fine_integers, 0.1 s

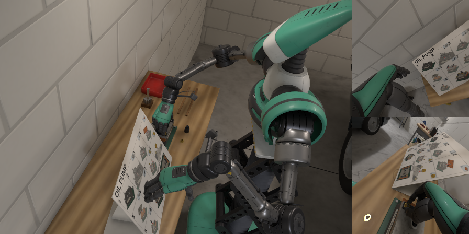R 425 -36 85, -1 0 -100, 24 97 -1, 1, tips 15 35 124, 16 58 124, 7 44 67, -10 40 60, -21 40 54. L 373 465 342, 0 0 -100, -100 0 0, 96, tips 15 12 123, 21 -106 124, 4 -106 125, -13 -107 122, -28 -104 102. Base. Camera 390 1023 1132, 0 -74 -67, -99 -9 11
42519,-3627,8480,-3823,-31135,78,74,1456,3521,12369,1611,5797,12394,657,4392,6730,-974,4032,5950,-2103,4044,5382,37270,46504,34231,-22193,22206,-3,9600,1502,1198,12309,2112,-10564,12424,399,-10618,12530,-1256,-10691,12154,-2815,-10437,10222,0,0,0

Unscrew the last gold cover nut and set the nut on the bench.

42463,-3384,8486,3170,-31210,41,0,1663,5118,11821,1814,4543,11942,655,4390,6506,-979,4077,5806,-2076,4067,5311,37297,46552,34194,-22199,22212,-8,9600,1501,1197,12309,2112,-10564,12424,399,-10618,12530,-1257,-10692,12154,-2815,-10437,10223,-3,4,0
